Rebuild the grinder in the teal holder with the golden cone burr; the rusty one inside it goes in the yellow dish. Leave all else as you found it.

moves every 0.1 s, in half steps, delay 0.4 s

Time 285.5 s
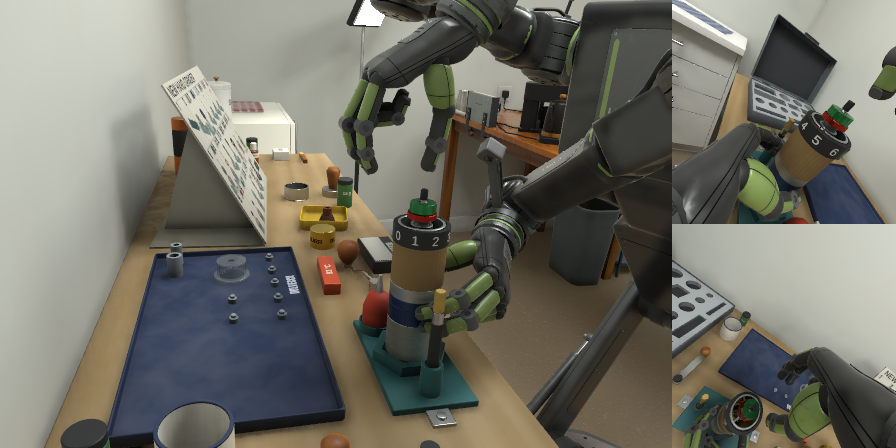C521 R516532377500600500403500475049t515515624i524579626m507579625r490541566l478539560e525485462 L526569370411537474472500596047t515484624i523422625m506421625r490457556l478458550e583510353

R424540564502448500500
R424540564502448500500e501538568
R426540563500448500500e503532554
R426540563500448500500e504540540
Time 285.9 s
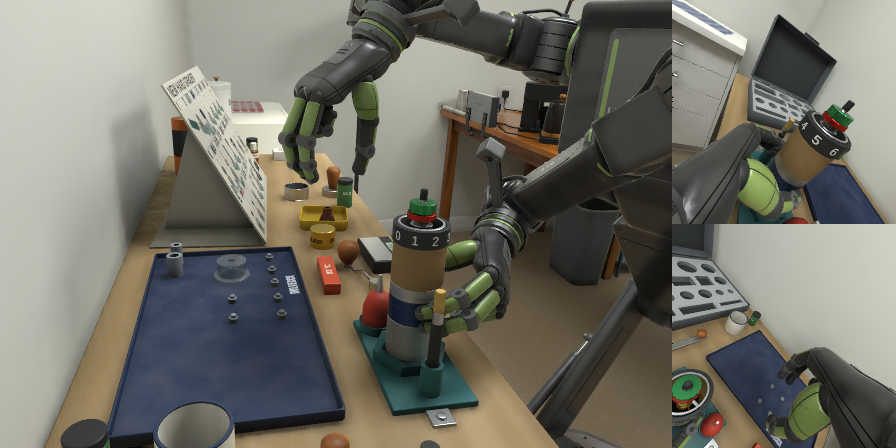C521 R499539390500600500419500441050t515514624i524579626m507579625r490541566l478539560e520494485 L526569370411537474472500596047t515484624i523422625m506421626r490457556l478458550e583510353

R426540563500448500500e502544518
R427544559500450500500
R446556545500462502500
R468568527500474502500 Lt502469492i499517497m500516496
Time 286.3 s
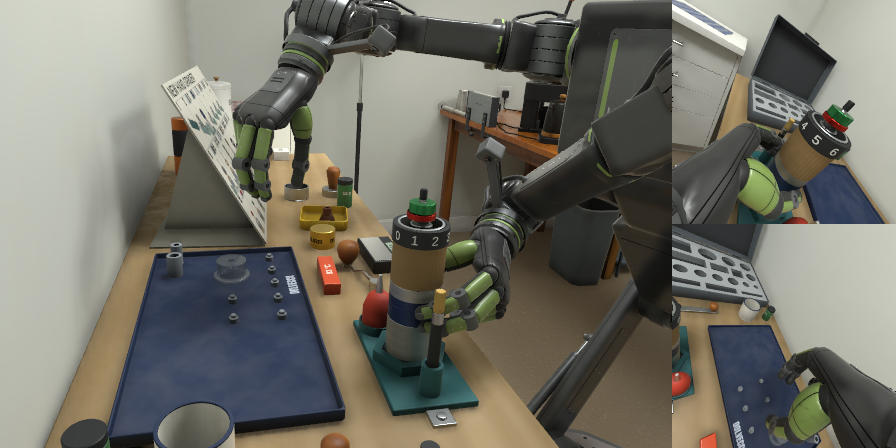C521 R482549404501600500447501415050t515514624i524579626m507579625r490541566l478539560e520503497 L526569370411537474472501596047t515484624i523422625m506421626r490457556l478458550e583510353

R487568513
R498558504500496502500
R504540500
R504524500
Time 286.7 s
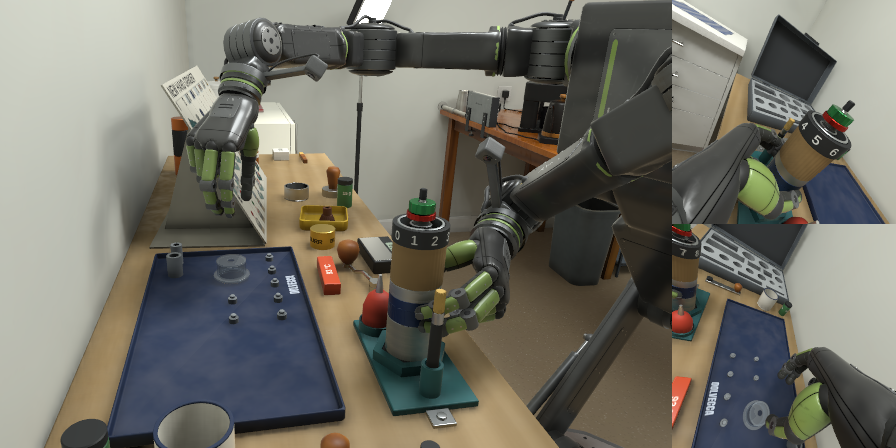C521 R467562416501600500477500403050t515514624i524579626m507579625r490541566l478539560e520512496 L526569370411538474472501596047t515484624i523422625m506421626r490457556l478458550e583510353

R504510500
hold
hold
hold
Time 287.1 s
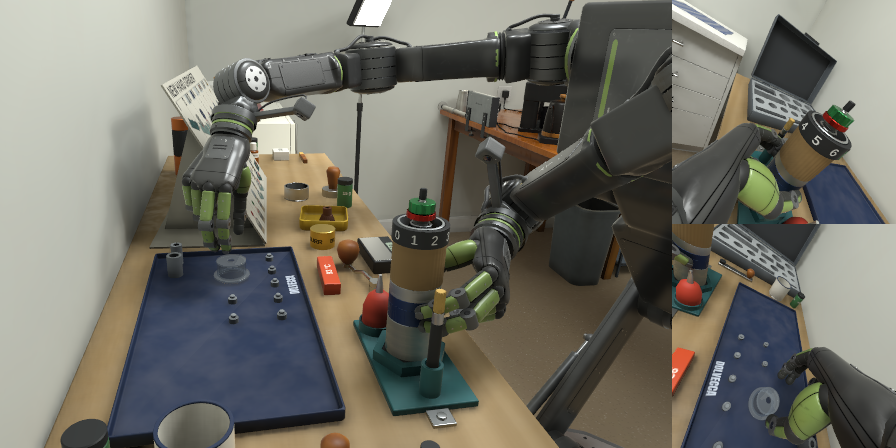C521 R467572417501600500479500402050t515514624i524579626m507579625r490541566l478539560e520517495 L526569370411537474472500596047t514484624i523422625m506421626r490457556l478458550e583510353

hold
hold
R504494500
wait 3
R504504500
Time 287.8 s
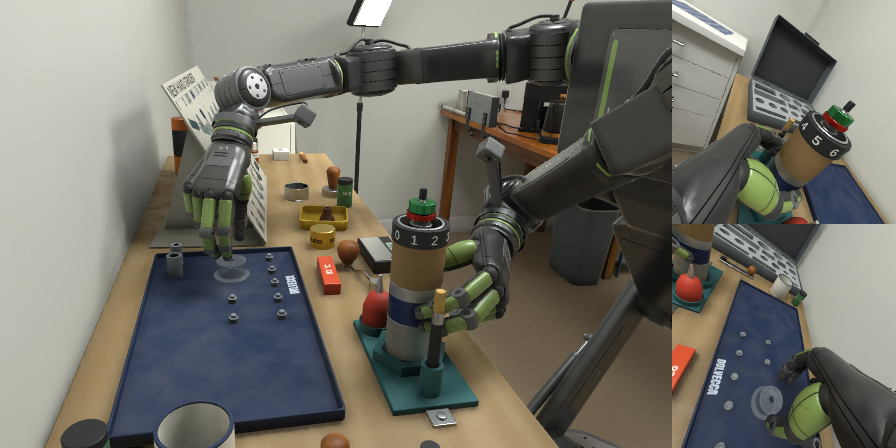C521 R467572416501600500479500402050t515514624i524579626m507579625r490541566l478539560e520517495 L526569370411537474472500596047t514484624i523422625m506421626r490457556l478458550e583510353

R504512502
R504522502
R504526502e499506494
R504524500
R504518500
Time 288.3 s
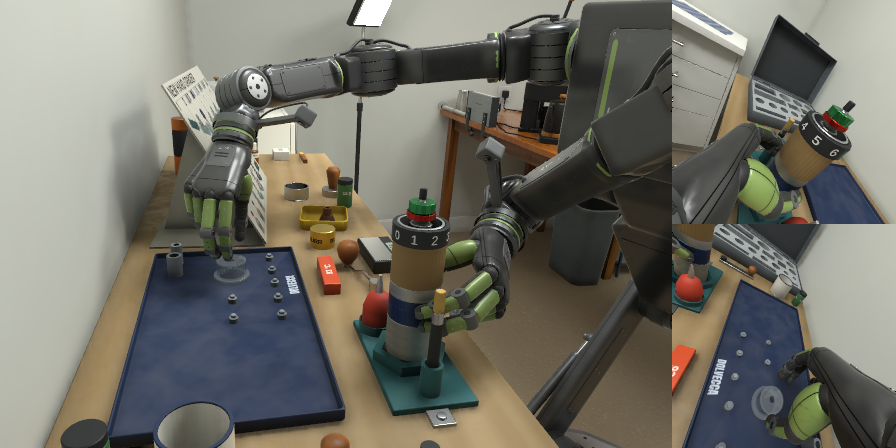C521 R467574417501600500479500402050t515514624i524579626m507579625r490541566l478539560e520518496 L526569370411537474472500596047t514484624i523422625m506421626r490457556l478458550e583510353

R504514500
R502506500
R502500500
hold
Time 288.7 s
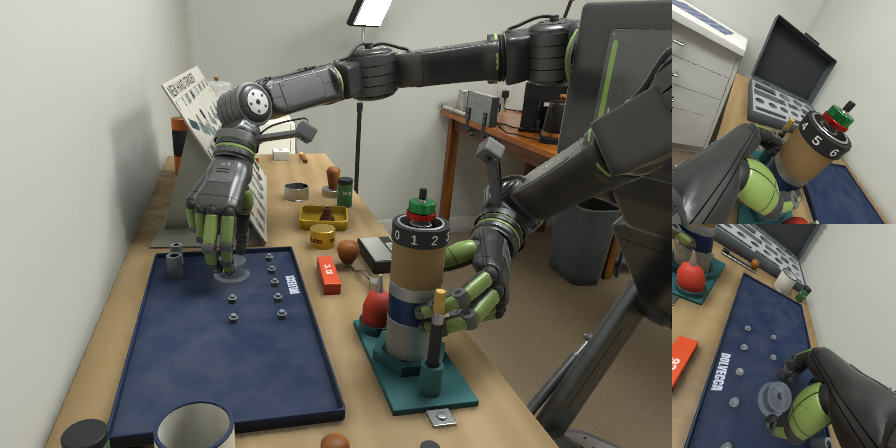C521 R468580417501600500479500402050t515514624i524579626m507579625r490541566l478539560e521519495 L526569370411537474472500596047t514484624i523422625m506421626r490457556l478458550e583510353

hold
Rt500506500i500494499m500495500
hold
Ri500495500m500495500
Rt500504500i500496500m500495500
Ri500496500m500495500
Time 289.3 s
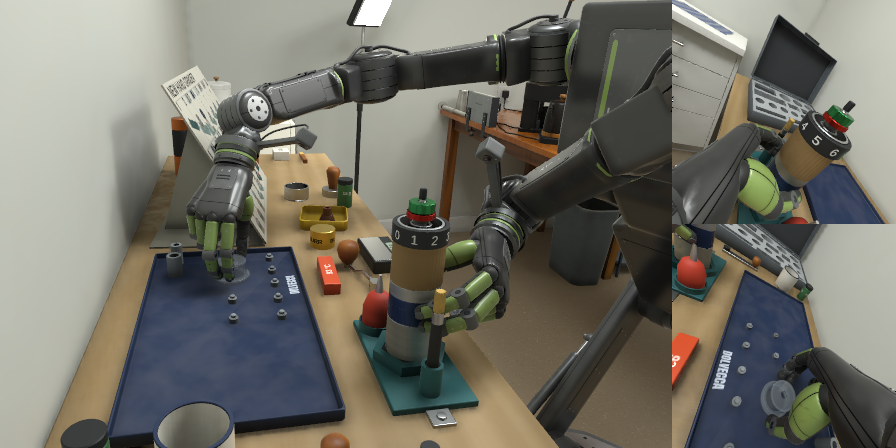C521 R467581417501600500479500402049t515515624i524579626m507579625r490541566l478539560e521520495 L526569370411537474472500596047t514484624i523422625m506421626r490457556l478458550e583510353

Rt500502500i500499500m500499500
Rt501507499i499499500m499498499r500500498l501501498
Rt501512498i499497499m499496498r500500497
R504494500r500500497l501501497
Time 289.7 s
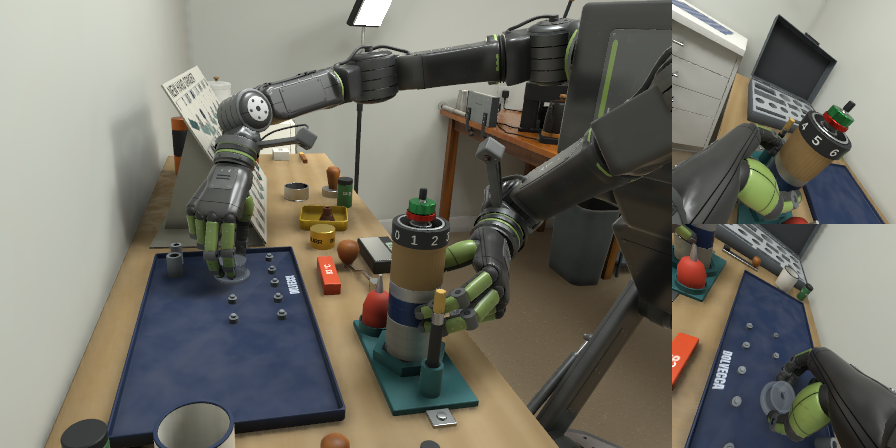C521 R467581417501600500479500402038t515519624i524572625m507573626r490541566l478539560e521520495 L526569370411537474472500596047t514484624i523422625m506421626r490457556l478458550e583510353

R504488500t500512498i500493499m500493498r500500497
R502476500t500511498r500500497l500500498
R502460500r500500497l500500498
R504442500r500500497l500500498
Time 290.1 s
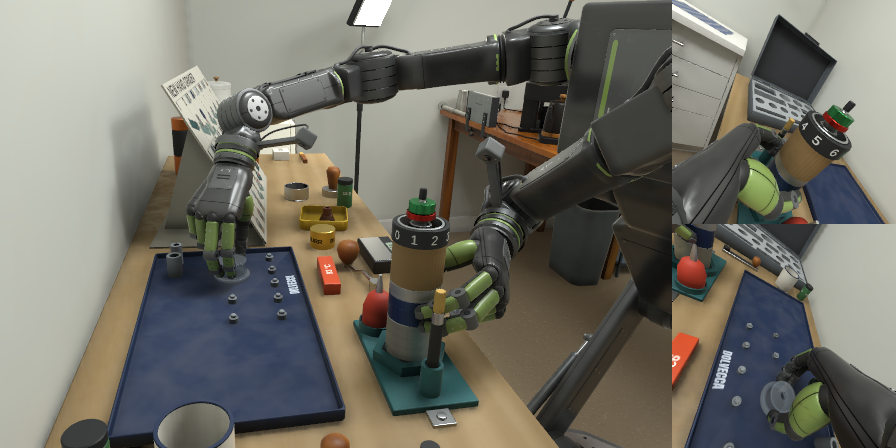C521 R467581417501600500479500402036t515521624i523572625m506573625r490541563l479540557e521520495 L526569370411537474472500596047t514484624i523422625m506421626r490457556l478458550e583510353

R504424500
R510412495i499495499r500501497l500501498
R519406488500498500500e496458498
R536414474502494500500e497456494
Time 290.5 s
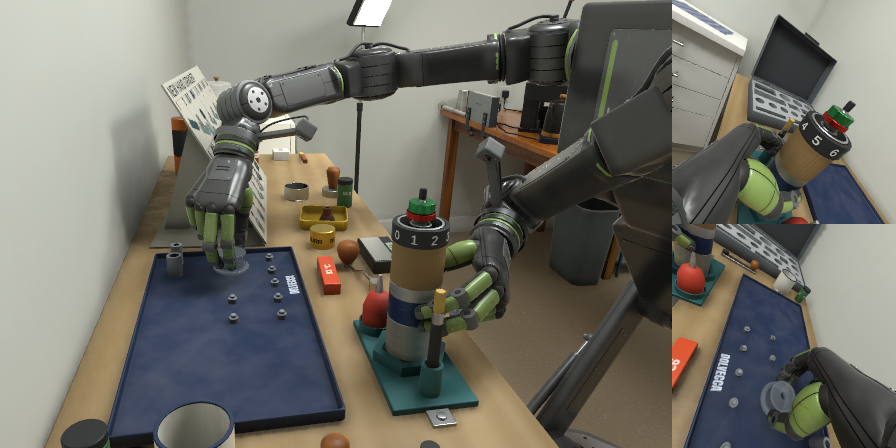C521 R467573417500600500479500402036t515521624i524571625m506572625r490541560l479540555e520517496 L526569370411537474472500596047t514484624i523422625m506421626r490457556l478458550e583510353

R558432456502490500500r500501499l500501498
R573446443500490500500
R576452438500490500500
R579452440500488500500r499501499
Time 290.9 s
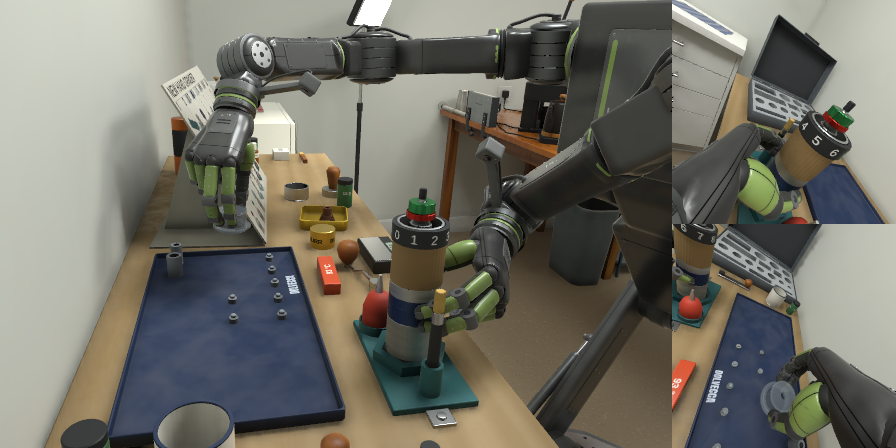C521 R471555414500600500481500402036t515521624i524571625m506572625r490541557l478541553e520508497 L526569370411537474472500596047t514484624i523422625m506421626r490457556l478458550e583510353

R579452440500488500500e497476466
R579452440500490500500e498472464
R577452440500490500500e500472460
R577456442500488498500e502474456
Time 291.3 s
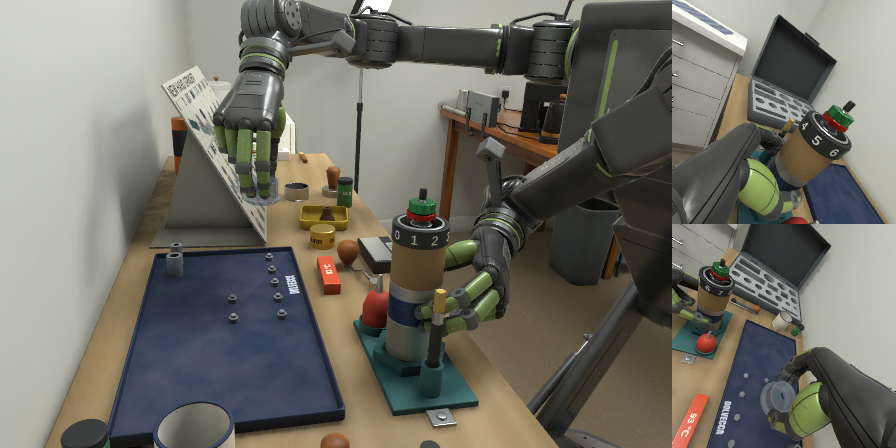C521 R487544401500600500489501401036t515521624i524571625m506572625r490542556l478542551e519503493 L526569370411537474472500596047t514484624i523422625m506421626r490457556l478458550e583510353

R579452442498488498500
R579458440498490500500
R580466438500490500500
R577484442500488500500
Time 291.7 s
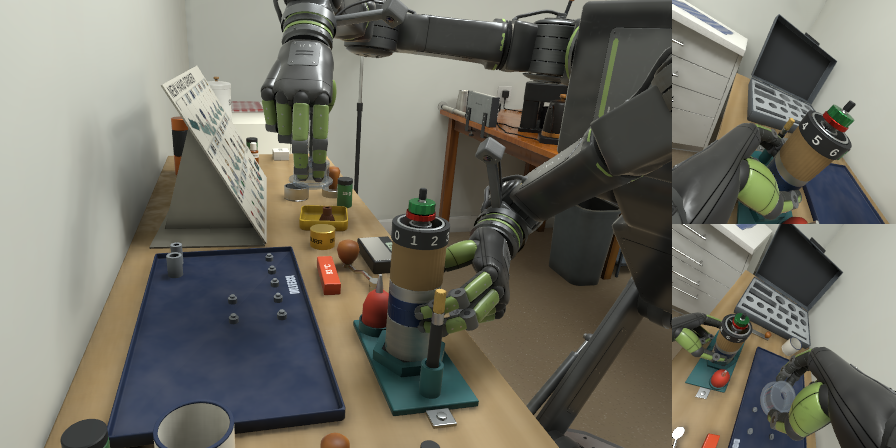C521 R501536390500600501496501400036t515521624i524571625m506572625r489543556l478542551e519497484 L526569370411537474472500596047t514484624i523422625m506421626r490457556l478458550e583510353

R569500447500490500500e507494453
R552520461500494500500e506498463
R528534481498496500500
R512536495
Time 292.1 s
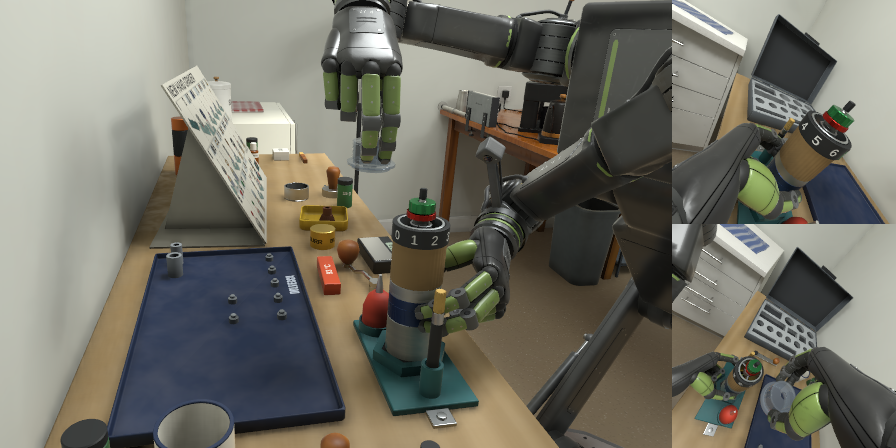C521 R518528377501600500504500400036t515521624i524571625m506572625r489543556l478542551e520493473 L526569370411537474472500596047t514484624i523422625m506421626r490457556l478458550e583510353

R504522502
R502510502500500500500
hold
hold
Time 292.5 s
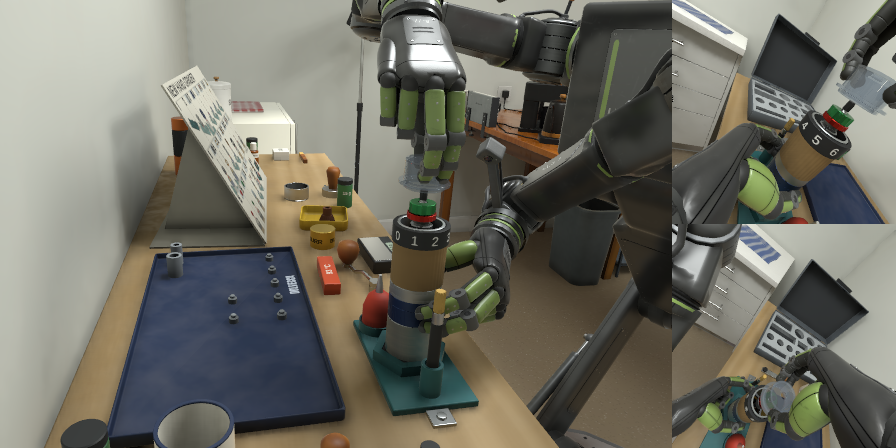C521 R527533370501600500509500400036t515521624i524571625m506572625r489543556l478542551e521495469 L526569370411537474472500596047t514484624i523422625m506421626r490457556l478458550e583510353

hold
R500498502
R498498504
R498502504
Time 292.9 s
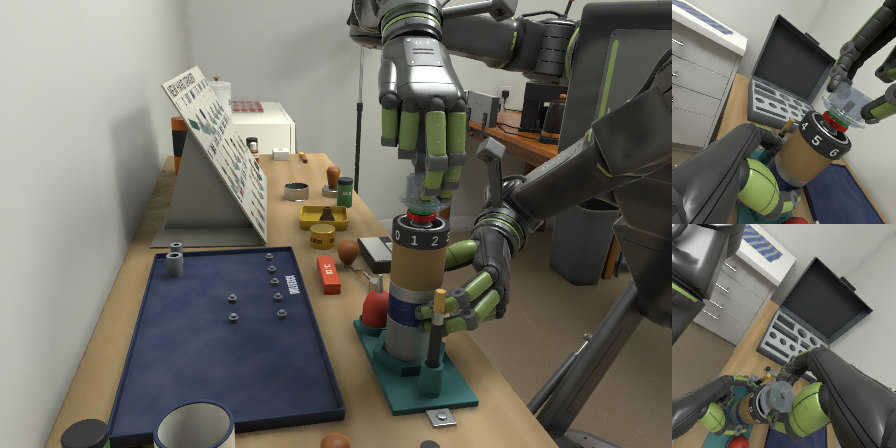C521 R527536370501600500509500400036t515521624i524571625m506572625r489543556l478542551e521495469 L526569370411537474472500596047t514484624i523422625m506421626r490457556l478458550e583510353

R500504502
R502508502
R502508502
R502508502
R502508502
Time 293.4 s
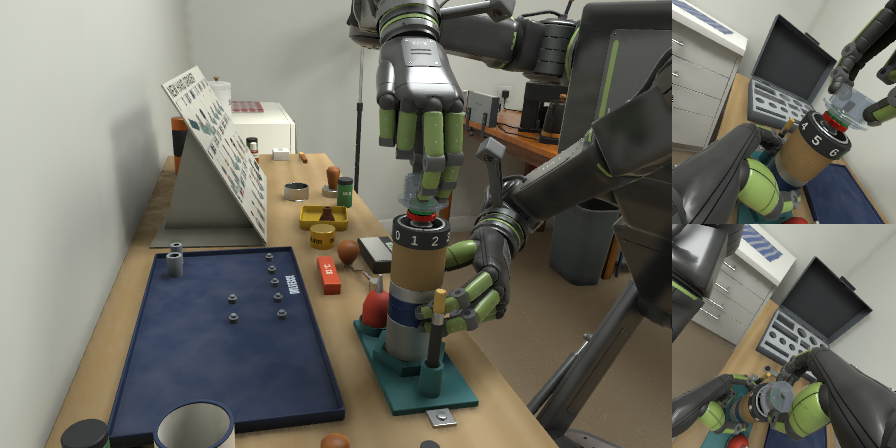C521 R526536370501600500509500400036t515521624i524571625m506572625r489543556l478542551e521496469 L526569370411537474472500596047t514484624i523422625m506421626r490457556l478458550e583510353

R504508502
R502498502 L502498500500500500500
hold
R502492500
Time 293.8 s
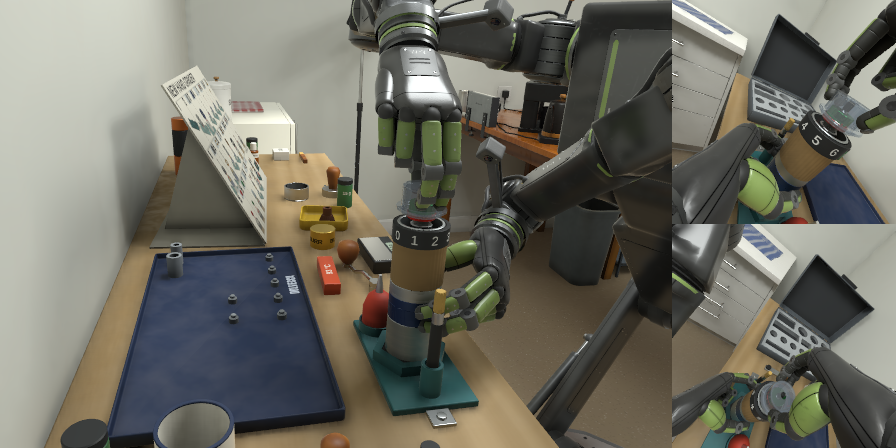C521 R526538370501600500509500400036t515521624i524571625m506572625r489543556l478542551e520497469 L526569370411537474472500596047t514484624i523422625m506421626r490457556l478458550e583510353

hold
hold
hold
Rt500511498i499494499m501494499
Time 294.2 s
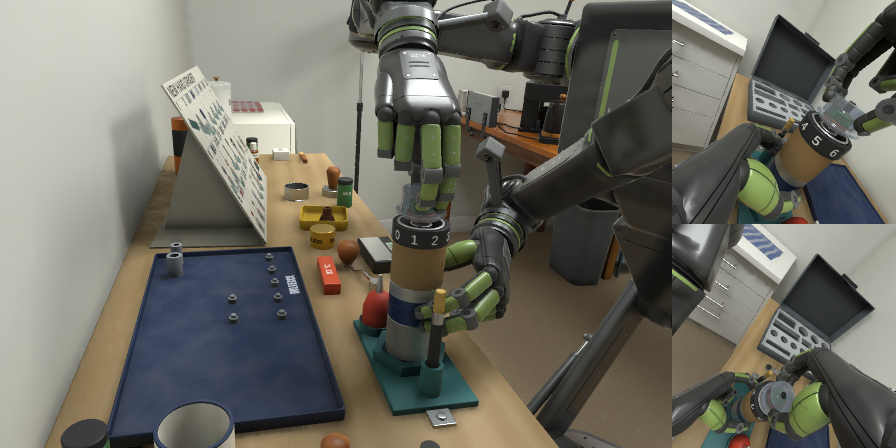C521 R526538370501600500509500400036t515521624i524571625m506572625r489543556l478542551e520497469 L526569370411538474472500596047t514484624i524422625m506421625r490457556l478458550e583510353

hold
R502494502
R502494500
hold
R502500500
R502504500
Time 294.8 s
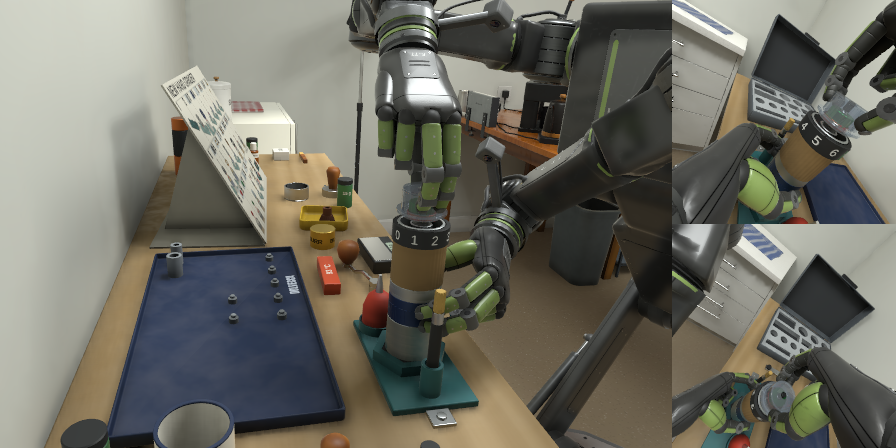C521 R526538370501600500509500400036t514521624i524571626m507573626r489543556l478542551e521497469 L526569370411538474472500596047t514484624i524422625m506421625r490457556l478458550e583510353

R502508500
R502510502
R502494502
hold
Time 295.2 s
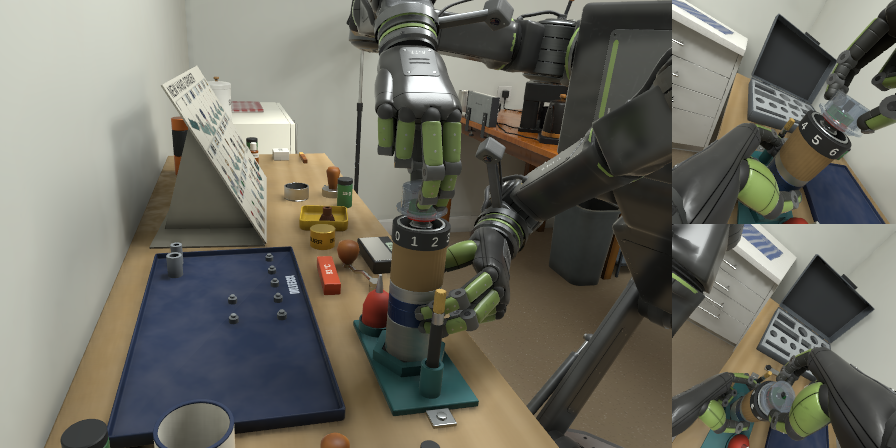C521 R526538370501600500509500400036t514521624i524571626m507573626r489543556l478542551e521497469 L526569370411538474472500596047t515484624i523422625m506421625r490457556l478458550e583510353

Rt502511498 L502498500
hold
hold
hold
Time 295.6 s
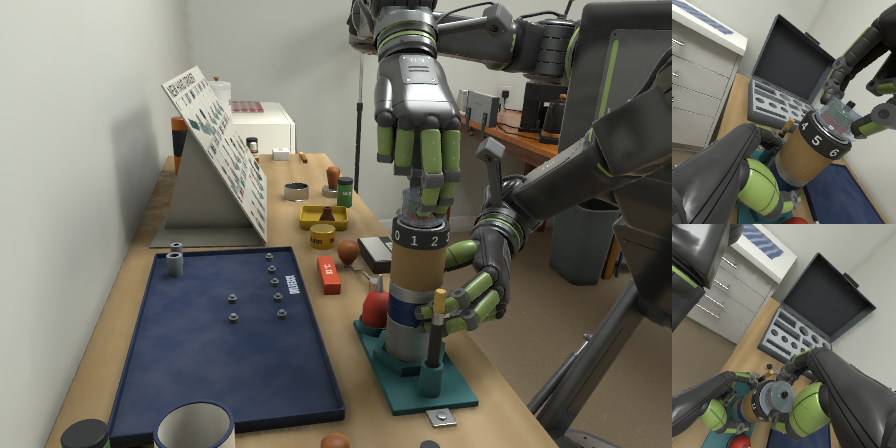C521 R526538370501600500509500400036t514521624i524571626m507573626r489543556l478542551e520497469 L526569370411538474472500596047t514484624i523422625m506421625r490457556l478458550e583510353

hold
R504494502
hold
R504494504
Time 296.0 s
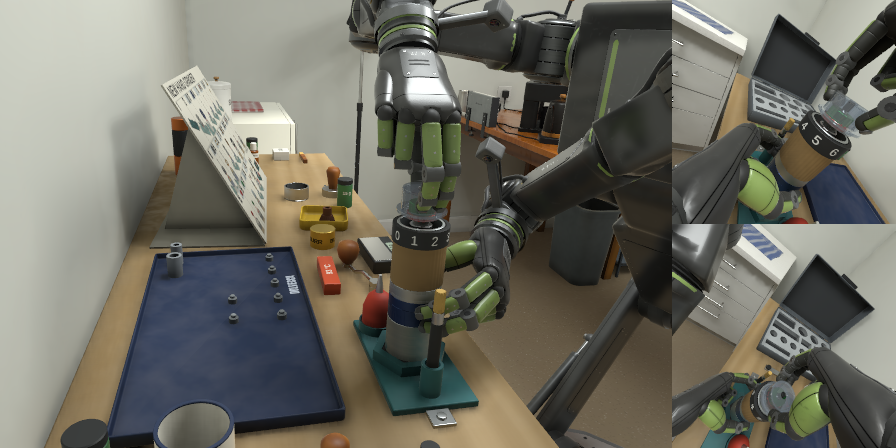C521 R526538370501600500509500400036t515521624i524571626m507573626r489543556l478542551e521497469 L526569370411538474472500596047t514484624i523422625m506421625r490457556l478458550e583510353

R504500504
R504504502
R502508502
R502498502
hold
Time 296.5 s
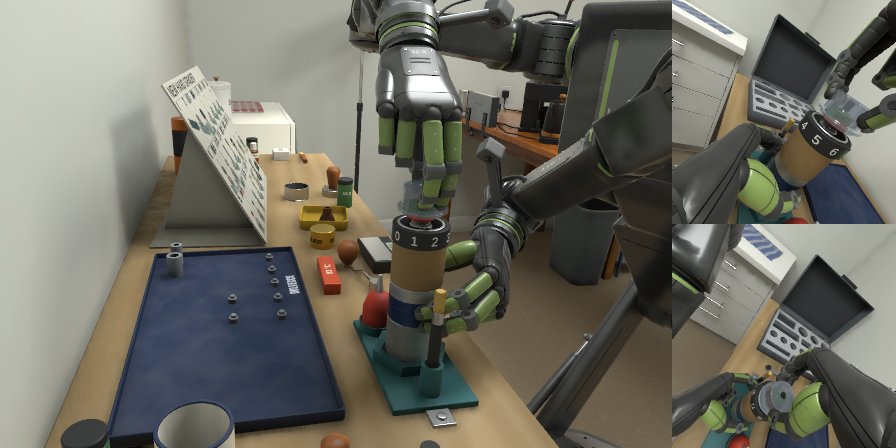C521 R526538371501600500509500400036t515521624i524571626m507573626r489543556l478542551e520497469 L526569370411538474472500596047t515484624i523422625m506421625r490457556l478458550e583510353

hold
hold
hold
hold
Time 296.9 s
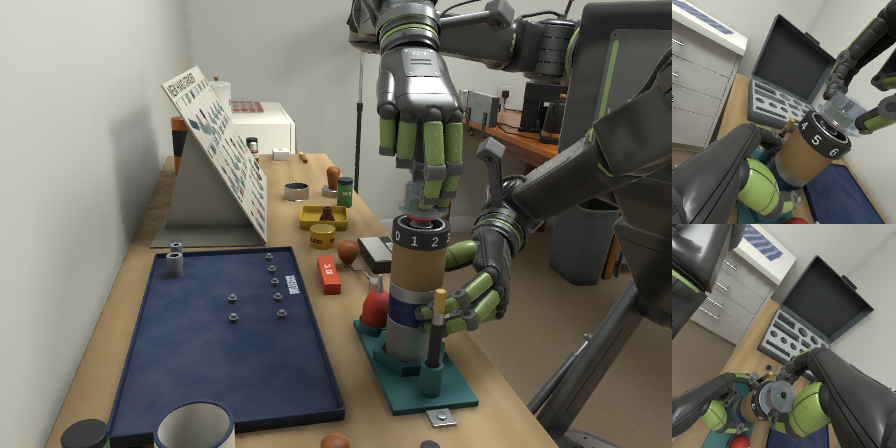C521 R526538371501600500509500400036t515521624i524571626m507572626r489543556l478542551e520497469 L526569370411538474472500596047t514484624i523422625m506421625r490457556l478458550e583510353

R502498500
R502496498
R504496496
R504500498
R504506500
R502510500
R502498502t502512498m499494498
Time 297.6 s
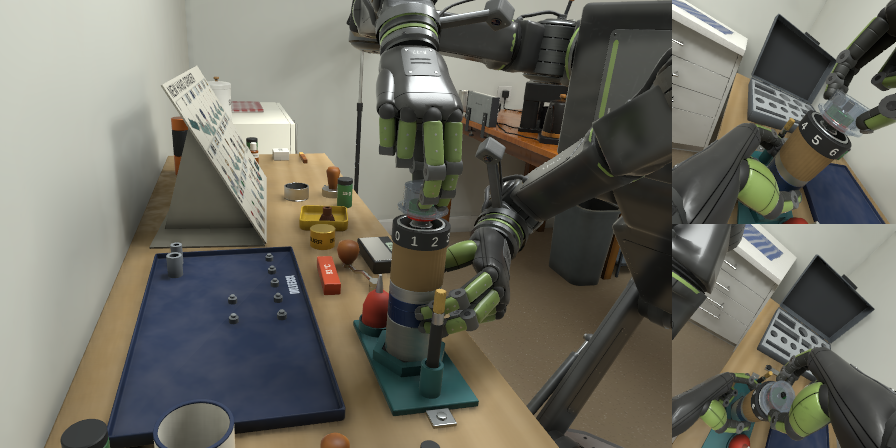C521 R526538370501600500509500400036t515521624i524571626m507572626r489543556l478542551e521497469 L526569370411538474472500596047t515484624i523422625m506421625r490457556l478458550e583510353

R502496502
hold
hold
hold
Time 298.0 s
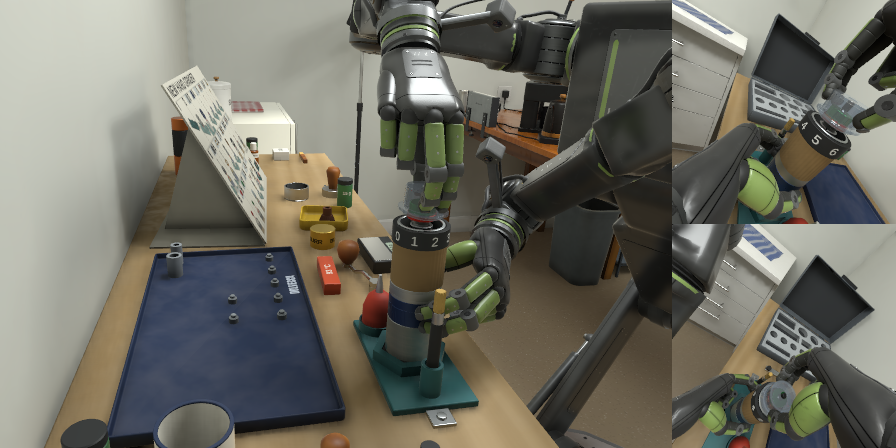C521 R526538370501600499509499400036t515521624i524571626m507572625r489543556l478542551e521498469 L526569370411538474472500596047t515484624i523422625m506421625r490457556l478458550e583510353

hold
R502498500
R500496498
R500496496
R500500498
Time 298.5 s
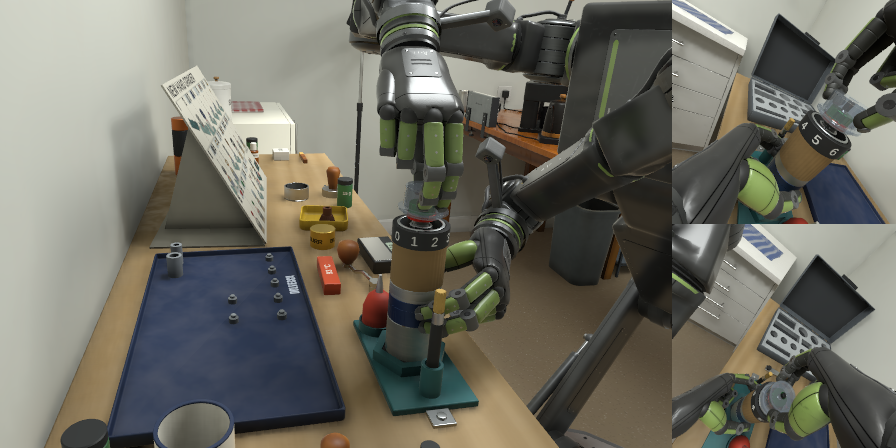C521 R526538370501600500509500400036t516521624i524571626m506572625r489543556l478542551e521498469 L526569370411538474472500596047t515484624i523422625m506421625r490457556l478458550e583510353

R502504500
R502508502
R502510500
R502510500
R502508500t500512498
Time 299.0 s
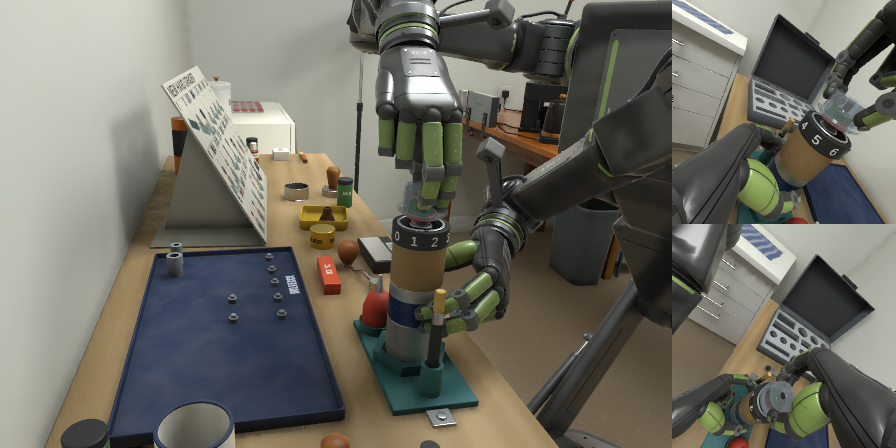C521 R526539369501600500509500400036t516521624i524571626m506572625r489543556l478542551e521498468 L526569370411538474472500596047t515484624i523422625m506421625r490457556l478458550e583510353

R502504502
hold
hold
hold
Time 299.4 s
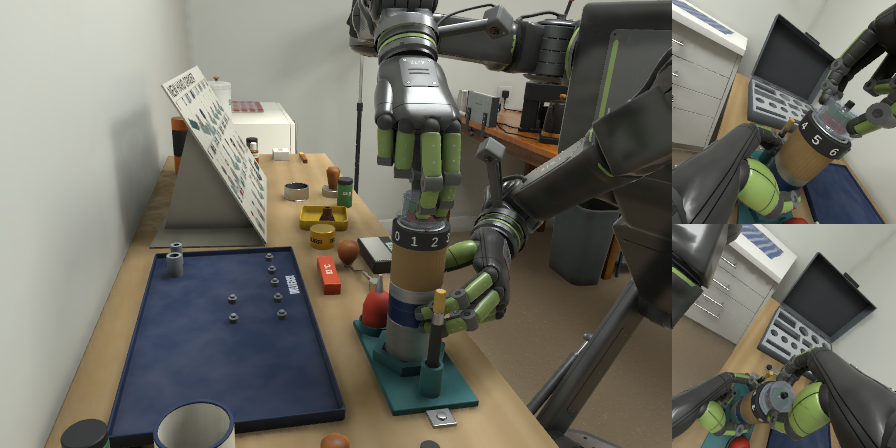C521 R526541369501600500509500400036t516521624i524571626m506572625r489543556l478542551e520499468 L526569370411538474472500596047t515484624i523422625m506421625r490457556l478458550e583510353

hold
R502500502
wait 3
Rt500506499i500497499m500497499
R502502500t501500500i500499500m500499500
Rt500498500i500502500m500502500
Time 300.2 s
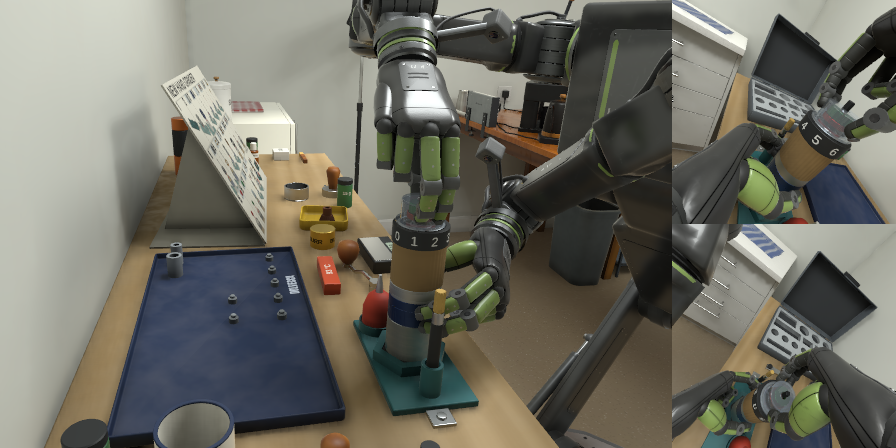C521 R526541370501600500509500400036t515521624i524571625m506572625r489543556l478542551e520499468 L526569370411538474472500596047t515484624i523422625m506421625r490457556l478458550e583510353

Rt500496500i500504500m500504500
Rt500494500i500509500m500507500r500499502l500499501
Rt500495500i500507500r501497503l501497503
Rt500498500r500498506l500499504
Ri500501500r500499504l501499503
R502492502i500499500l500501504
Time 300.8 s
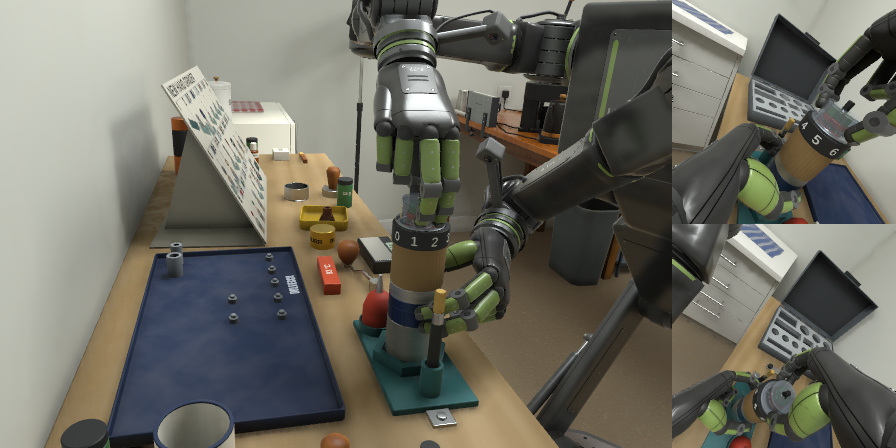C521 R526542369501600500509500400045t515516624i524576625m506577625r490542556l478542551e520500468 L526569370411538474472500596047t515484624i523422625m506421625r490457556l478458550e583510353

R502484502r500500502
R502472502r500500502
R502458502r500500502l500500501
R500454518500498500500r500500502
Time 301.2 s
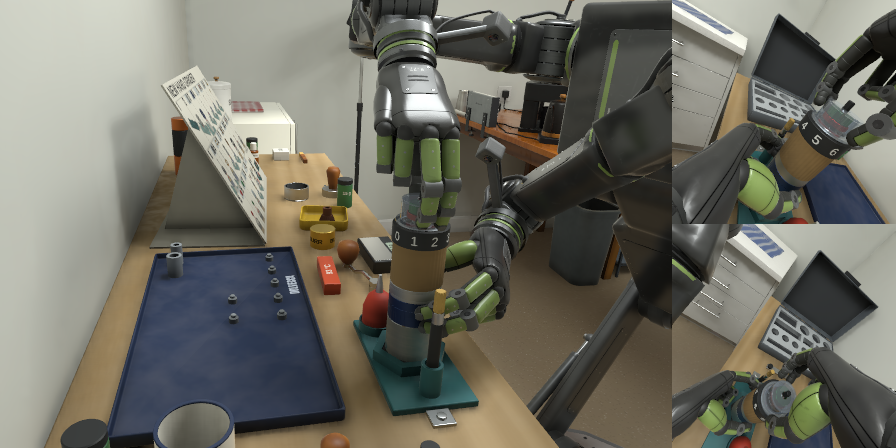C521 R526541370501600500509500400051t515514624i524580625m506580625r490540562l478540556e520499468 L526569370411538474472500596047t515484624i523422625m506421625r490457556l478458550e583510353

R493458547500494502500r500500502
R485478572500490502500r500500502l501499501e492498563
R480498588500486500500e493506575
R479520594502486500500
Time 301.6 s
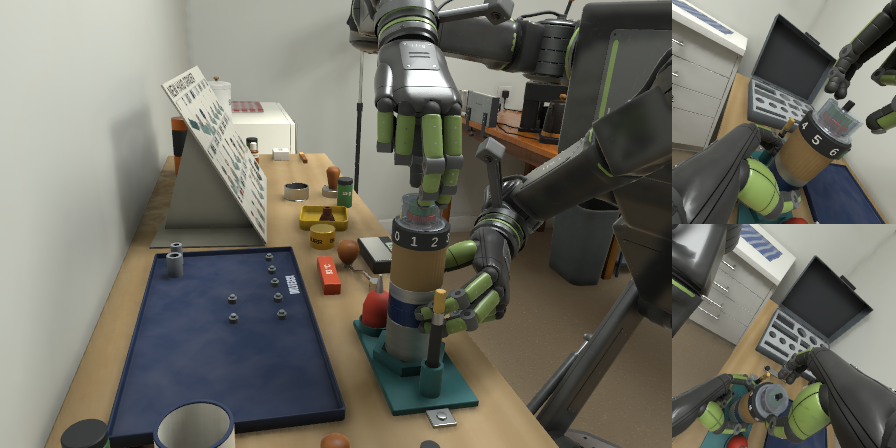C521 R526534371501600500509500400051t515514624i524579625m506580625r490540564l478540558e521496469 L526569370411538474472500596047t515484624i523422625m506421625r490457556l478458550e583510353

R481536592502488500500l500499501
R482542588500488500500
R482544586500486500500
R482544586502486500500
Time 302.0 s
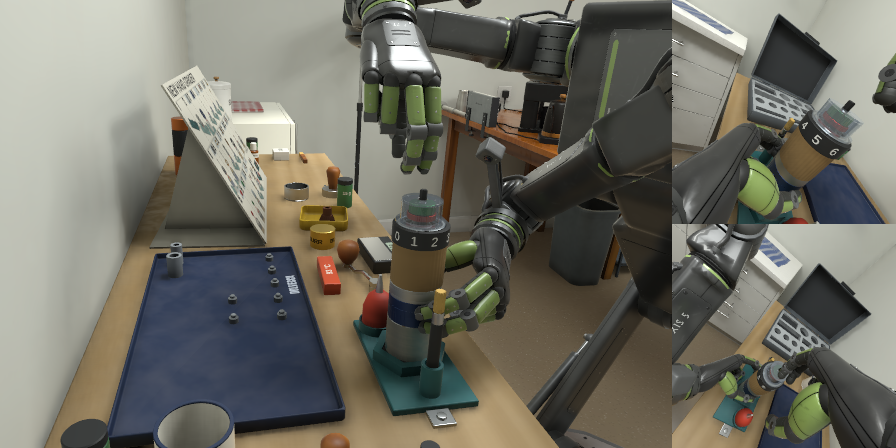C521 R521533389500600500518500402050t515514624i524579625m506580625r490540566l479540559e519498486 L526569370411538474472500596047t515484624i523422625m506421625r490457556l478458550e584510353

R482544588502488500500 Lt501469491i499516497m500517495
R482544588502488500500e523522572
R482544586502488500500e524518564
R481548578500488500500e523514554
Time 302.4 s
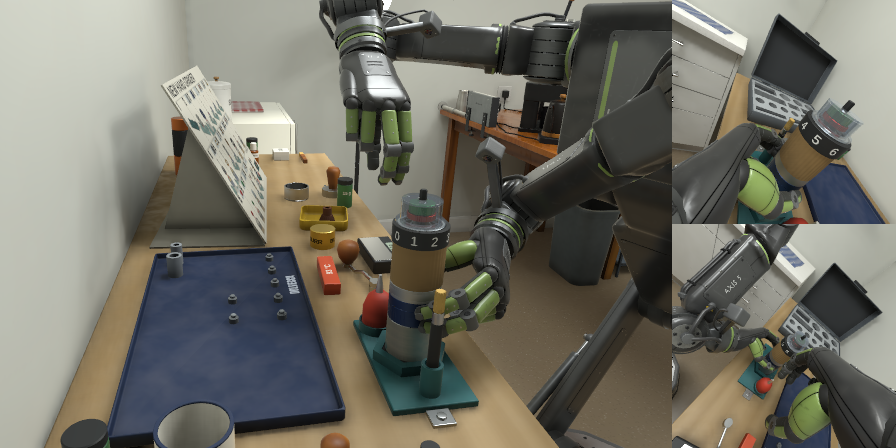C521 R516544410500600500529500404050t515514624i524579625m506580625r490540566l478539560e521506503 L526569370411538474472500596047t515484624i523422625m506421625r490457556l478458550e584510353

R486554568500490500500
R493554547502492500500
R498554522502496500500
R500546504
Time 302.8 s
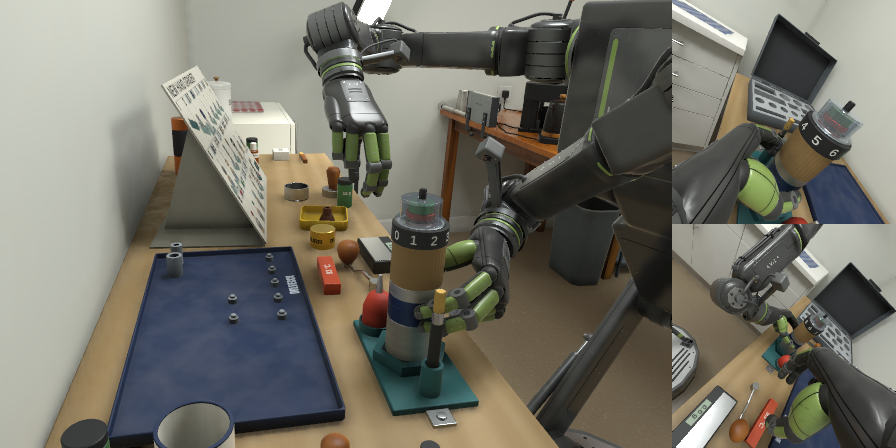C521 R513554426500600500536500407050t515514624i524579625m506580625r490540566l478539560e526510518 L526569370411538474472500596047t514484624i524422625m506421625r490457556l478458550e584510353

R502530498
R502516498
hold
hold
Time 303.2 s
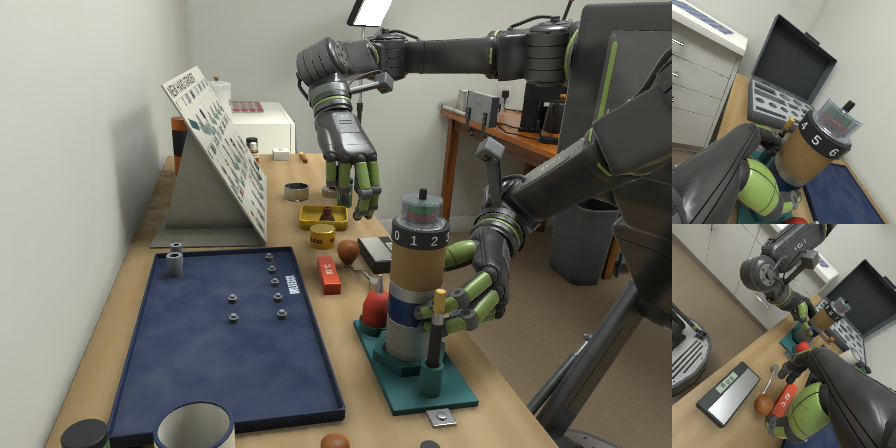C521 R511566433500600500539500408050t515514624i524579625m506580625r490540566l478539560e529514522 L526569370411538474472500596047t514484624i524422625m506421625r490457556l478458550e584510353

hold
hold
hold
R504496498
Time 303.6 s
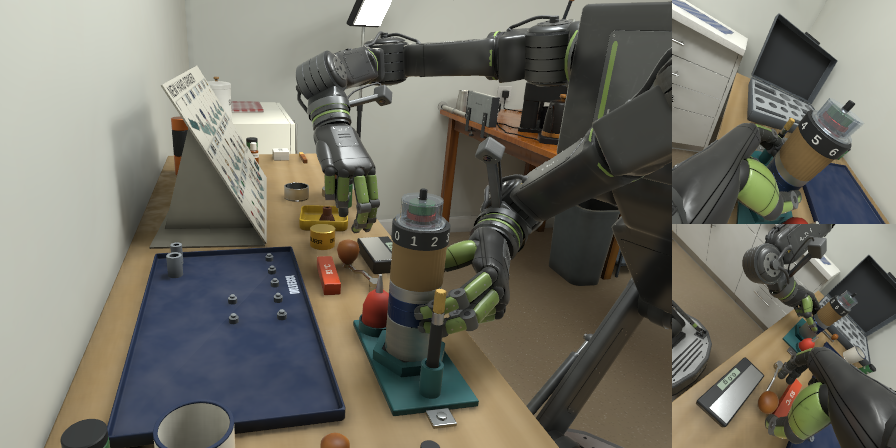C521 R511568433500600500539500408050t515514624i524579625m506580625r490540566l478539560e529515521 L526569370411538474472500596047t514484624i524422625m506421625r490457556l478458550e584510353

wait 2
R502496500
hold
R502498500t500501500m500499500
R502504500500498500500t500506500i500497500m500497500r500500499l501501499
R500512498500496500500t500501500i500499500m500499500r500501500l501500500
R498520498500496500500t500505500i500497500m500497500r500500499
R496526498500496500500t500499500i499500500m500499500r500500501 Lt502469492
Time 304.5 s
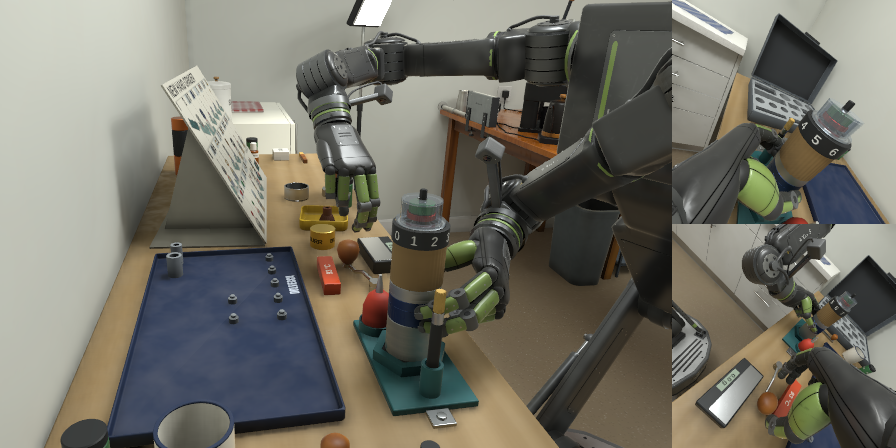C521 R511567432500600500539500408050t515514624i524579625m506580625r490540566l478539560e529515521 L526569370411538474472500596047t514484624i524422625m506421625r490457556l478458550e584510353

R496532498500496500500i500501500m501500500
R498532498500496500500i500501500m500501500
R500528500
R502522500
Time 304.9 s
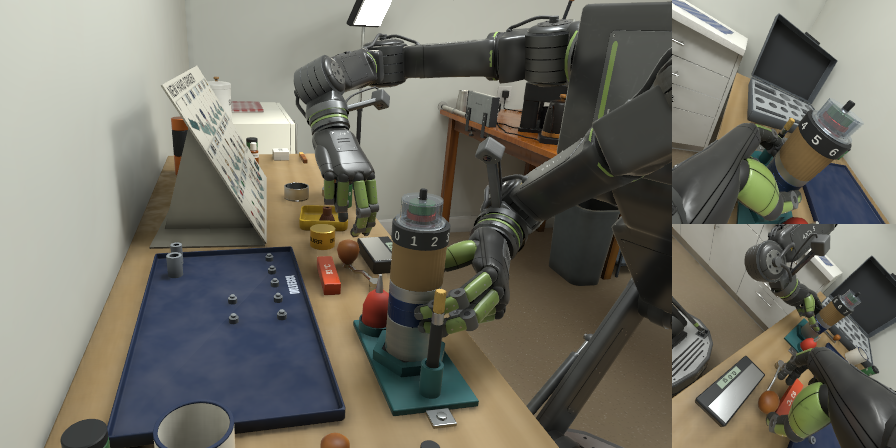C521 R510571432500600500541500409044t515518624i524577626m506577625r490540566l479539560e528516520 L526569370411538474472500596047t514484624i524422625m506421625r490457556l478458550e584510353

R502516500
R504508500
R502502500
hold
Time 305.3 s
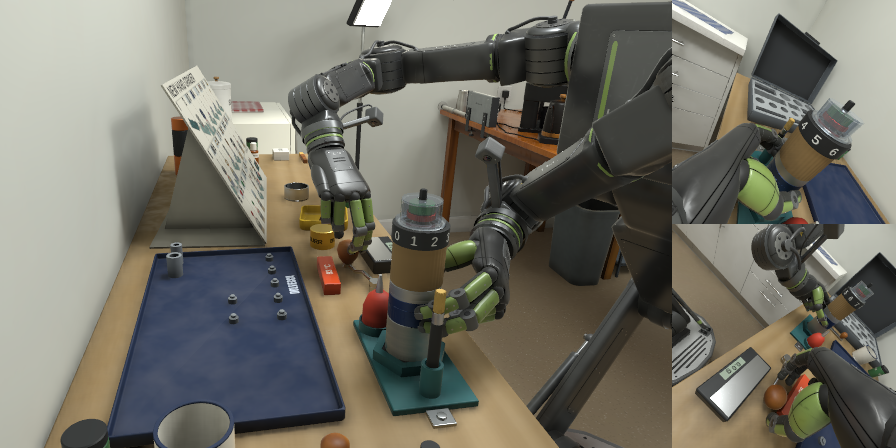C521 R509578432500600500543500410046t515516624i524578625m506577625r490540567l479539560e528519519 L526569370411538474472500596047t514484624i524422625m506421625r490457556l478458550e584510353

hold
hold
R504498500t500511500i500488500m500489500
Rt500505500i500497500m500498500r500500499
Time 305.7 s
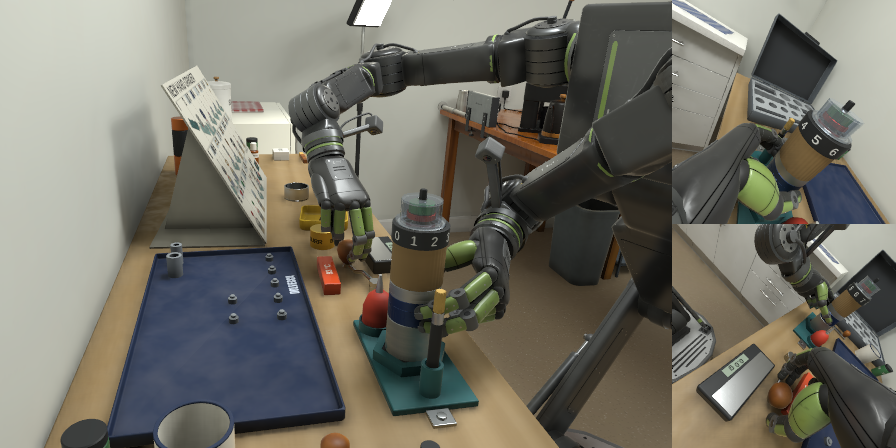C521 R509580432500600500543500410046t515516624i524578625m506577625r490540567l479539560e528520518 L526569370411538474472500596047t514484624i524422625m506421625r490457556l478458550e584510353

R504500500t500503500i500496500m500497500
R502498500t500504500i500495500m500495500
R502492500m500495500
R502484500t500505500m500495500
R504472500t501508498i499496498m500497498l500500499
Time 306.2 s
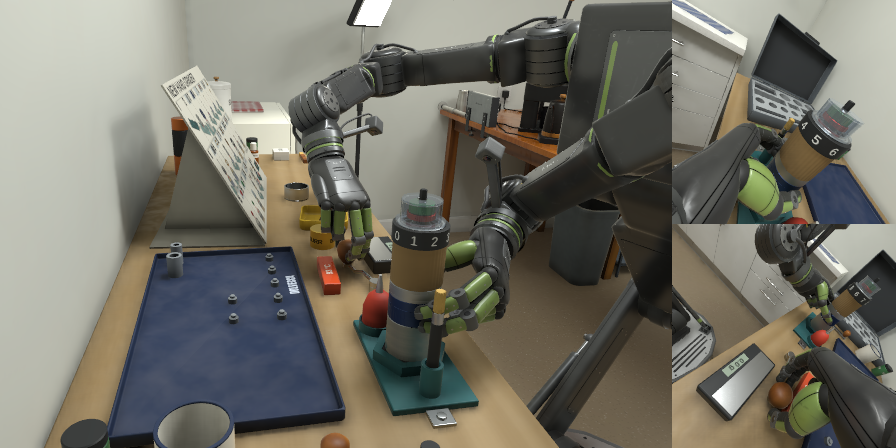C521 R510580432500600500543500410035t515523625i524572626m506573626r490540566l479539560e528520519 L526569370411538474472500596047t514484624i524422625m506421625r490457556l478458550e584510353

R504462500t501515496i499493498m500494497r500500497l500500498e498484500
R502454500t502520494i499491497m500492496l501500497e498478502
R502450500i499490497r500500497
R504454500t502519494i499489497m499490497r500500497l501501497
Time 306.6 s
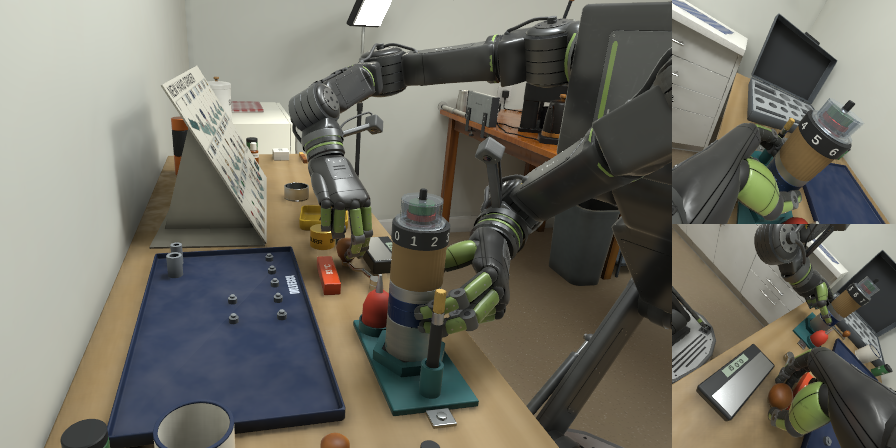C521 R510578432500600500543500410030t515524625i524568626m506569626r490540566l479539560e528519519 L526569370411538474472500596047t514484624i524422625m506421625r490457556l478458550e584510353

R504460498r500500497
R502476500r500500497l500500498
Rr500500497l500500498
hold
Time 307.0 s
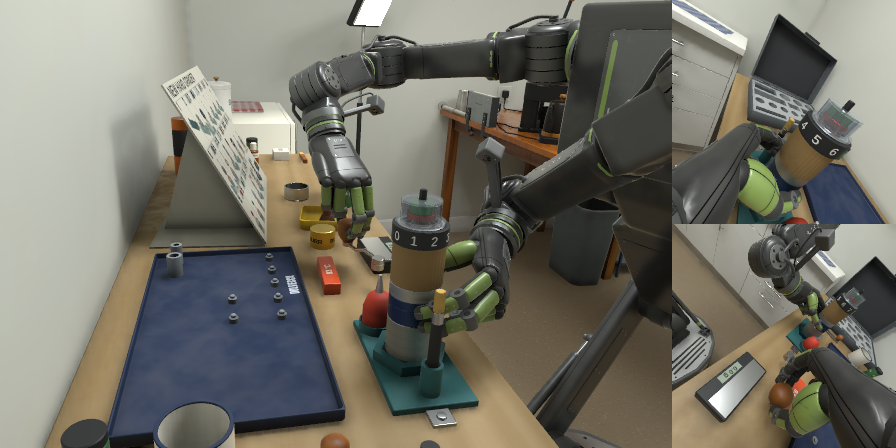C521 R510568432500600500543500410027t515526624i524568625m506569625r490540562l479539556e528515520 L526569370411538474472500596047t514484624i524422625m506421625r490457556l478458550e584510353

Rr500501498l500501498
hold
Lt503469492i498516497
R504490498r499501499l500501499
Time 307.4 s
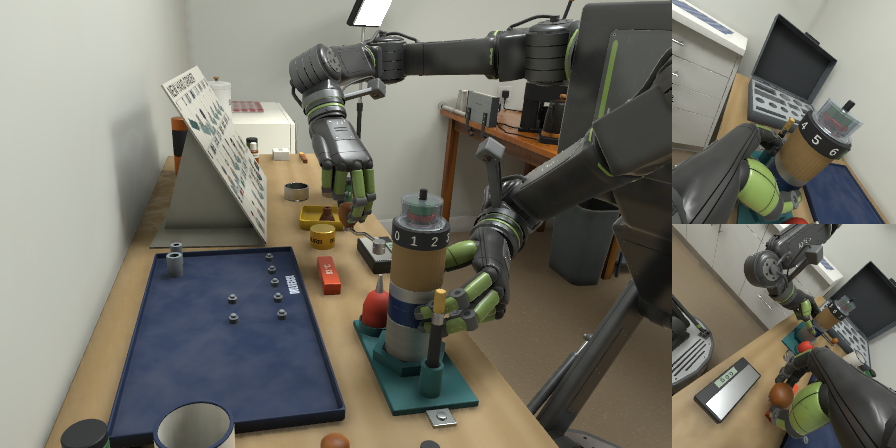C521 R510565432500600500543500410027t515526624i524568625m506568625r490540559l479539553e528514520 L526569370411538474472500596047t514484624i524422625m506421625r490457556l478458550e584510353

R504480498
R504466498
R504450496m500490497r500502499l500501499
R507436485500502502500
R511426469500506502500
